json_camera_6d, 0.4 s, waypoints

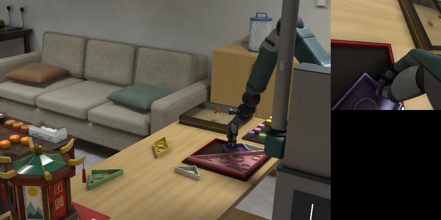R 296 151 2017, -8 100 1, -28 -3 96, 0, tips 15 39 125, 21 54 125, 4 54 126. Base. Camera 834, 1 -94 -33
{"arm": {"position": [0.296, 0.151, 2.017], "rotation": [-0.957, -0.077, -0.280, -0.278, -0.034, 0.960], "gripper": 0.000, "thumb": [0.015, 0.039, 0.125], "index": [0.021, 0.054, 0.125], "middle": [0.004, 0.054, 0.126]}, "base": [0.000, 0.000, 0.000]}

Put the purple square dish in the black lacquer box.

{"arm": {"position": [0.296, 0.151, 2.017], "rotation": [-0.957, -0.076, -0.279, -0.277, -0.034, 0.960], "gripper": 0.014, "thumb": [0.015, 0.032, 0.124], "index": [0.021, 0.062, 0.125], "middle": [0.004, 0.062, 0.125]}, "base": [0.000, 0.000, -0.001]}
